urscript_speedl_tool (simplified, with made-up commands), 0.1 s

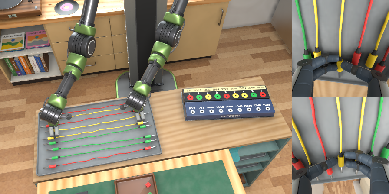R -458 1262 711, -16 98 -10, 21 -7 -98, 16, tips 0 -16 128, 12 17 131, -12 18 130. L -34 1265 802, 13 99 -2, -21 5 98, 3, tips 0 9 125, 12 -10 130, -12 -12 130. Base. Camera 1269, 0 81 59, 100 0 0

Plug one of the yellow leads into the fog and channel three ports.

right: speedl(in_tool([0.009, -0.005, 0.013, 0.04, 0.01, -0.01]), a=5)
right: rq_move(223)
right: set_thumb([0.000, 0.000, 0.000])
right: set_index([0.000, 0.000, 0.000])
right: set_middle([0.000, 0.000, 0.000])
left: speedl(in_tool([0.000, 0.000, 0.000, 0.00, 0.00, 0.00]), a=5)
left: rq_move(255)
left: set_thumb([0.000, 0.000, 0.000])
left: set_index([0.000, 0.000, 0.000])
left: set_middle([0.000, 0.000, 0.000])
set_base([0.000, 0.000, 0.00])
